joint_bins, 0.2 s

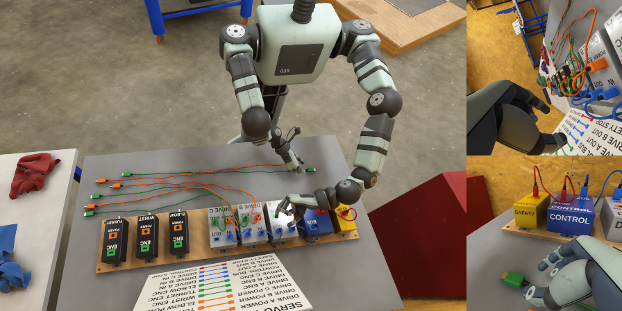R joints 85 -4 15 112 -53 64 -22, 368 60 856, 5 74 -67, 100 -8 -1, 15, tips 12 20 105, 12 58 105, 5 37 63, -8 34 56. L joints 94 -1 33 47 -41 -32 -121, 618 -121 1027, 58 -59 -57, 67 74 -9, 20, tips 12 -17 105, 12 -62 105, 5 -36 62, -8 -34 55. Torso joints 814. Base. Camera 793 -331 1778, -48 10 -87, 13 99 4

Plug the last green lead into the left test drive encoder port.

128 128 127 128 126 128 127 49 128 128 128 128 128 128 128 128 128 128 128 128 128 128 128 128 128 128 128 62 128 128 128 128 128 128 128 128 128 128 128 128 128 128 128 128
